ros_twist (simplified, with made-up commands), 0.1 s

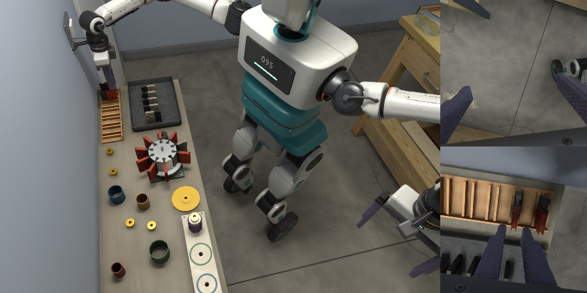R 473 -471 960, -1 1 -100, -41 -91 0, 24. L 275 549 1127, 0 0 -100, 0 -100 0, 128. Base. Camera 739 494 1812, -39 -45 -80, -79 62 4

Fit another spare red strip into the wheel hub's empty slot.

right_twist: {linear: {x: 0.021, y: -0.009, z: -0.013}, angular: {x: 0.00, y: 0.00, z: 0.00}}
right_gripper: {position: 0.024}
left_twist: {linear: {x: 0.000, y: 0.000, z: 0.000}, angular: {x: 0.00, y: 0.00, z: 0.00}}
left_gripper: {position: 0.128}
cmd_vel: {linear: {x: 0.000, y: 0.000}, angular: {z: 0.00}}
